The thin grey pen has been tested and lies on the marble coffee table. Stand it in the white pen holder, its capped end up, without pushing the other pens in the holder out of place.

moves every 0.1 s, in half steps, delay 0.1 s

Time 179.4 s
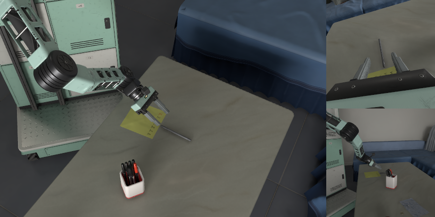C553 R511795460570557458449500414059e425704440

hold
hold
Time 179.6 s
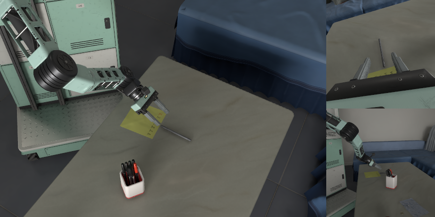C553 R511795460570557458449500414059e425704440

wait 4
Re528476507
Re552454516
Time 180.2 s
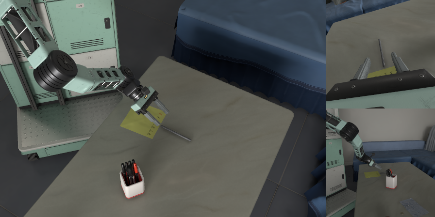C553 R511795460570557458449500414059e425704440

Re563444525
Re561448530
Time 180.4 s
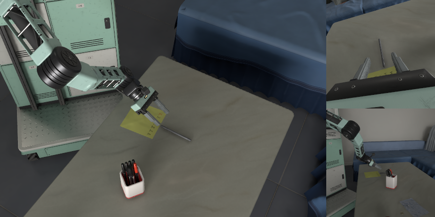C553 R511795460570557458449500414059e430700441

Re558450535
R504506499e548466534
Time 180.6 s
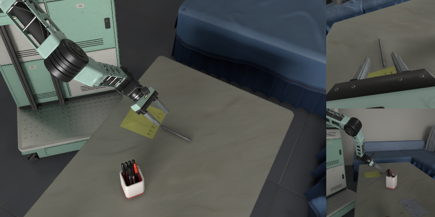C553 R511795460570557458449500414059e436695444

R509518497e524496526
R511532494e506522519
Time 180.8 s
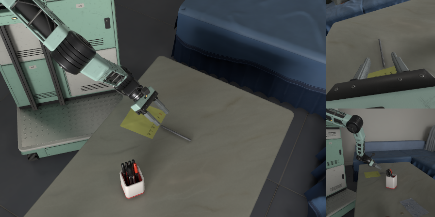C553 R511795460571557458449500414059e441691447

R511542494e498536520
R509544495500498500500e498538520
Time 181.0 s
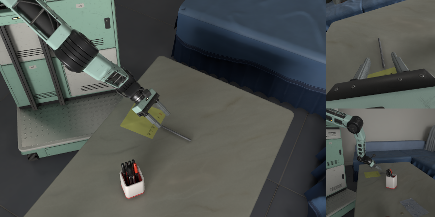C553 R512798459570557458449500414059e442693449

R505540496
R502530499
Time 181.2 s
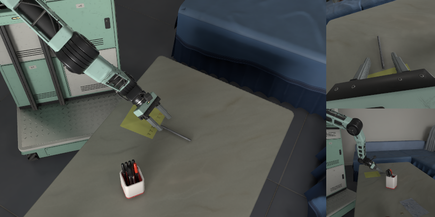C553 R513803458570557458449500414059e442696451

R501520502e506512517
R501510502e509502514
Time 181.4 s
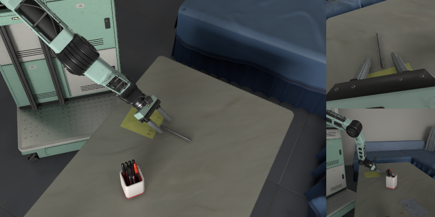C553 R514807458571557459449500414059e441699453

hold
hold
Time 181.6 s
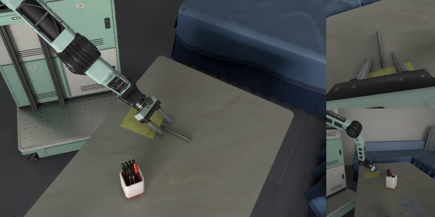C553 R514808458571557459450500414059e442700454

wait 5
R498498501500500500460
R498498501500500500460
R500498500500500500460
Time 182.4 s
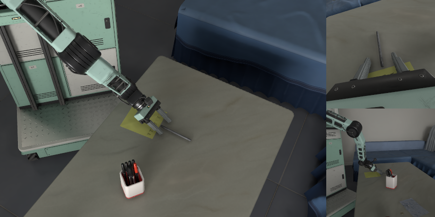C553 R514808458571557459449500414059e442700454

hold
hold
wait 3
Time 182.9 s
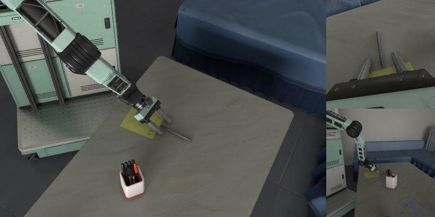C553 R514808458571558459449500414059e442700454

hold
R501498502500500500470
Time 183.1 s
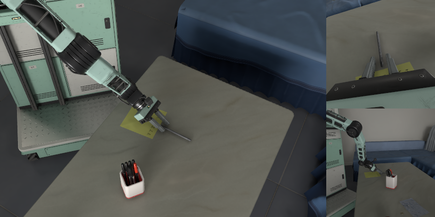C553 R514808458571558459449500414019e442700454

hold
hold
R498498501
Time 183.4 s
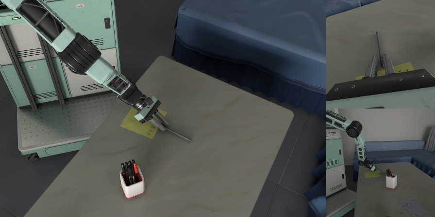C553 R514808458571558459449500414019e442700454

hold
hold
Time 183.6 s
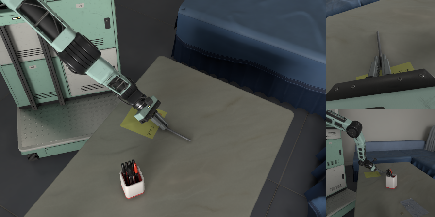C553 R514808458571558459449500414008e442700454

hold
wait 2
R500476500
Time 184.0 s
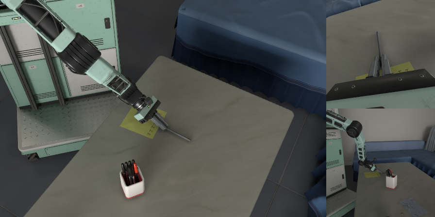C553 R514808458571558459449500414008e442699454

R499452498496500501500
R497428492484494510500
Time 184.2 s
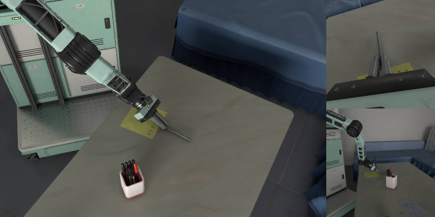C553 R514805458571557459449500414008e442698453

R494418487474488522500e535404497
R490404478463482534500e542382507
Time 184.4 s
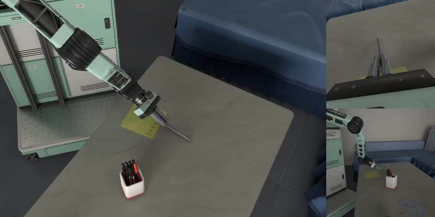C553 R513798458569558457452493413009e444692451

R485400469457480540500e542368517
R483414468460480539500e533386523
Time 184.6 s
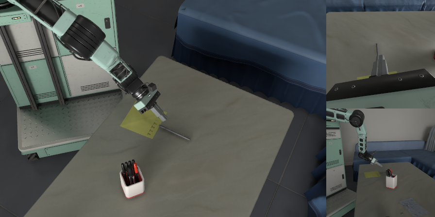C553 R512788455565560454460475412000e448681452

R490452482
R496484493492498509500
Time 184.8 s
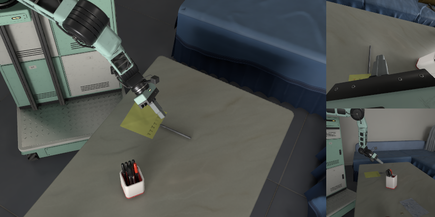C553 R510780452561562450470460414000e451668454

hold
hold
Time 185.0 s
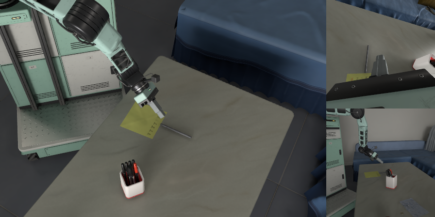C553 R510780452560562449470459414000e452666454

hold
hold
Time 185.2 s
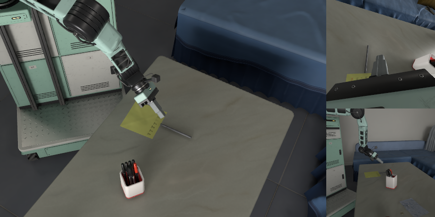C553 R510780452559562449470459414000e452666454

R501514510508502491540
R505532521514506480540
R504552530526510472540
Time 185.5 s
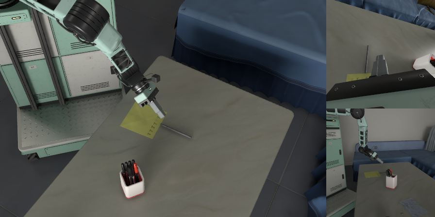C553 R510781452561562450469460414000e452667454

R506562536534512469540
R503570535538512470540
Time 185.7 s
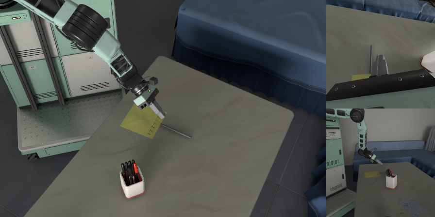C553 R511786455565560453463471412000e450674452

R504566537537512473540e465588491
R505560521523508481520e477572506
